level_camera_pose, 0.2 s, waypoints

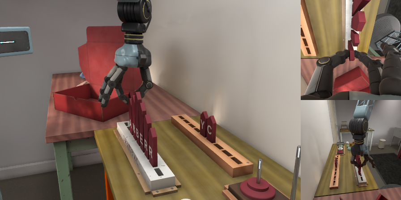R -67 246 870, -8 100 -3, -95 -8 -31, 5, tips 0 -15 175, 30 95 176, 0 13 177, -30 94 176. Base. Camera 385, -1 28 96, 100 3 0
R483561467492600497405492469005t500500500i500500500m500500500r500500500 B500500500

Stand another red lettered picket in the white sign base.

R482562467492600497405492469000t500526486m500459475
